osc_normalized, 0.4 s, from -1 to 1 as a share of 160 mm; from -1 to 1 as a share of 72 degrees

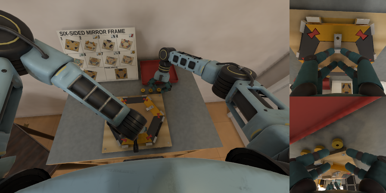R 499 -121 25, -38 18 -91, -43 -90 0, 32, tips 19 -24 109, 19 24 109, -19 24 109, -19 -24 109. L 284 23 70, 27 1 -96, -3 100 0, 12, tips 19 13 131, 19 -15 131, -19 -8 129, -19 7 128. Base. Head -5 58. Camera 123 -7 587, 53 -5 -85, -9 -100 0

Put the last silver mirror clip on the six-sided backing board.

[0.000, 0.000, 0.000, 0.000, 0.000, 0.000, 0.42, 0.000, 0.000, 0.000, 0.000, 0.000, 0.000, 0.000, 0.000, 0.000, 0.000, 0.000, 0.000, 0.000, 0.001, -0.049, 0.000, 0.000, 0.000, 1.00, 0.000, 0.000, 0.000, 0.000, 0.000, 0.000, 0.000, 0.000, 0.000, 0.000, 0.000, 0.000, 0.000, 0.000, 0.000, 0.000, 0.000]
